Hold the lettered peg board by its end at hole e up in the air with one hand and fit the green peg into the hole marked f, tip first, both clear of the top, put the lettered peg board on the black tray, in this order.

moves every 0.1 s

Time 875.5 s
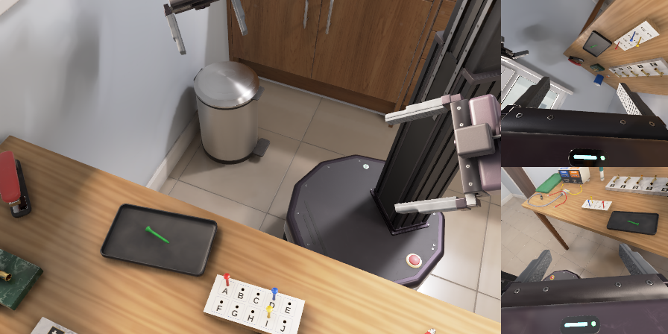C554 R482636420530551419405519476110e517589525 L546620339420557520503537407110e594508313

R501499501 L501499501500500500460
L499501501501499500460
L495503502502497499460
L491506502504494497460
L487509502506491496460
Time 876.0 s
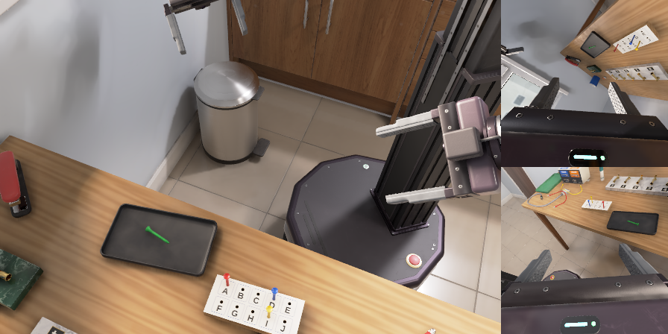C554 R482636420530551419405519476110e517589525 L542622339421558518510542410073e595509312

L482511502508489496466
L479513502510487495500
L478514502510486494500
L478515503510486494500
L478515503510486494500
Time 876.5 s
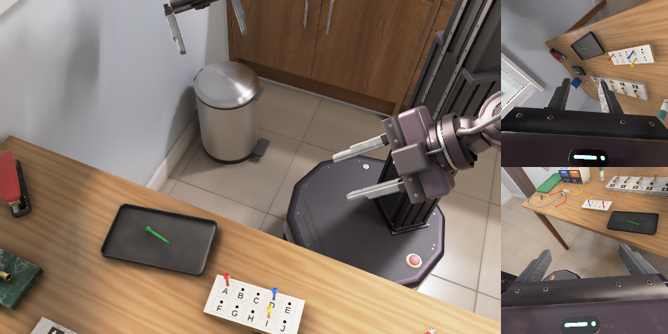C554 R482636420530551419405519476110e517589525 L530631340424564510537555425046e599516309

L478515502510486494500
L478514502510486494500
L479514503510487494500
L479515503510487494500
L478515503510486494500
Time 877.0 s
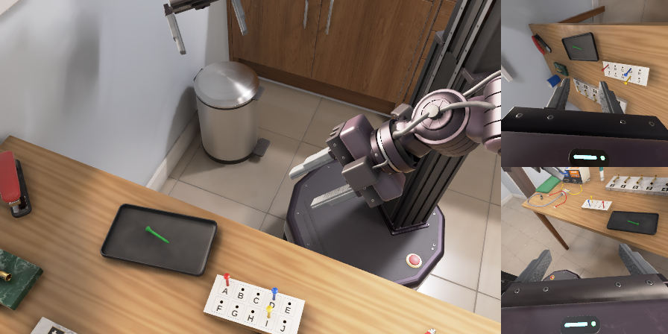C554 R482636420530551419405519476110e517589525 L517640341430571503560562450046e604531306

L479515503510486494500
L479515503510486494500
L479515504511486494500
L478514504511486494500
L479515503510487494500
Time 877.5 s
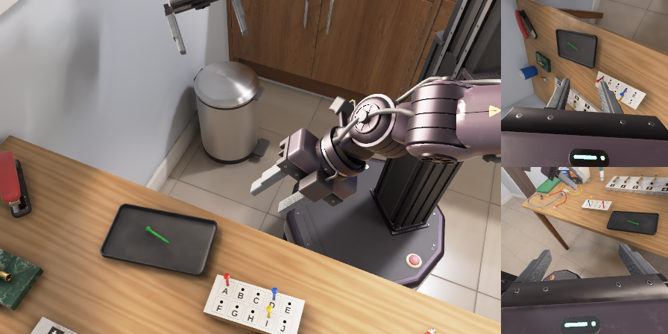C554 R482636420530551419405519476110e517589525 L504649342438578500577562482046e607555307

L479515503510487494500
L479515504510486494500
L479515505510486493500
L478515504510486494500
L478515504510486494500
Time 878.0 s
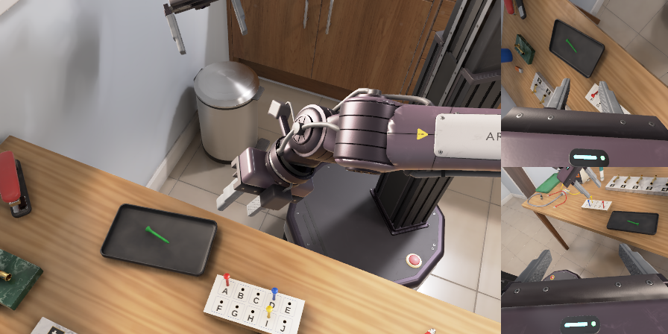C554 R482636420530551419405519476110e517589525 L491658344447585501584552516046e600580314

L479515504510486494500
L479514504510486494500
L479514504510486494500
L478514504510487495500
L478515504510487495500
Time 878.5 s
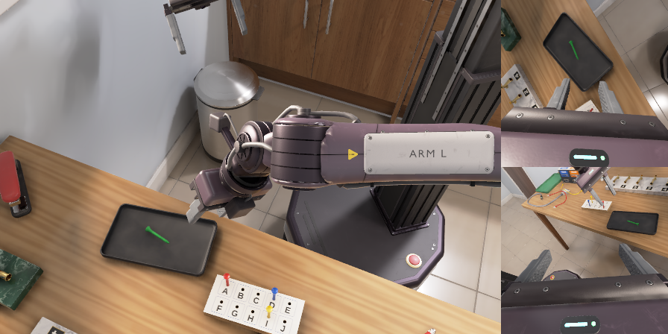C554 R482636420530551419405519476110e517589525 L479667346456590506581536547046e585594324

L479514504510486494500
L479514504510486494500
L478514504510486494500
L478514504510486494500
L479513504510486495500
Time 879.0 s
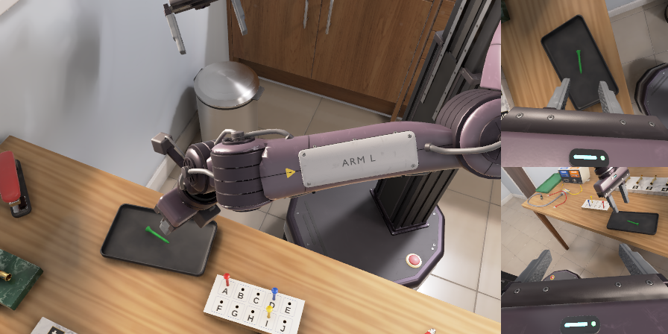C554 R482636420530551419405519476110e517589525 L466675348464592514567515573046e568599334

L481512504509487495500
L484510504508489496500
L488507503506492497500
L493505502504495498500
L497502501502497499500
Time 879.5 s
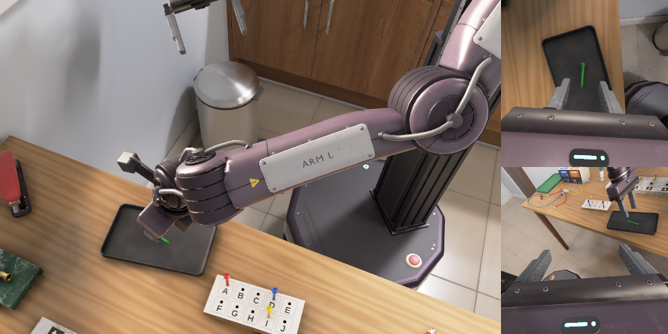C554 R482636421530551419405519476110e517589525 L458680349468593520555501583046e555598342

hold
L501499500
hold
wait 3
L503498500
hold
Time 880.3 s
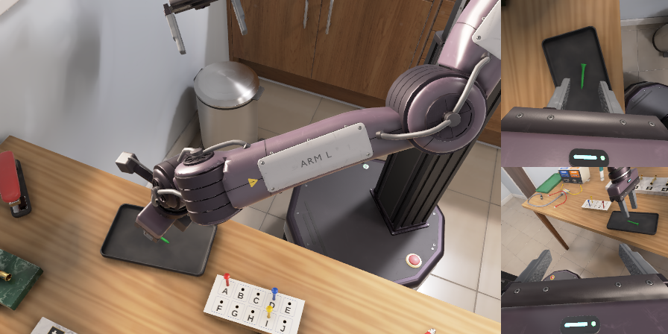C554 R482636421530551419405519476110e517589525 L458680349468593520555501584046e554597342

hold
hold
L500504500500500500475
L499510500
L498516500
